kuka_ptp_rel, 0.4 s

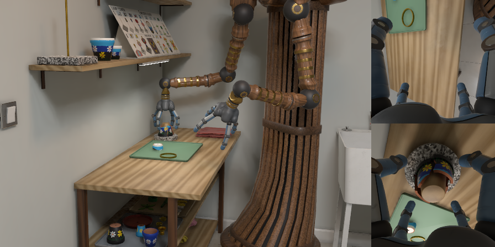R joints -69 -33 87 87 34 -87 -146, 403 -651 890, -1 1 -100, -58 82 1, 140, tips 0 -80 178, 80 0 179, 0 79 179, -80 0 179. L joints -34 -15 37 117 46 -94 7, 476 144 1012, 14 -60 -79, -99 -5 -13, 195, tips 0 110 179, 110 0 179, 0 -110 179, -110 0 179. Torso joints 632. Base. Camera 1568 2061 1459, -43 -88 -18, -90 43 1

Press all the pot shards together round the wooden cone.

R: PTP_REL {A1 -1.28, A2 0.63, A3 -0.28, A4 -4.24, A5 -0.43, A6 3.63, A7 -0.83}
R: GRIP(140.1)
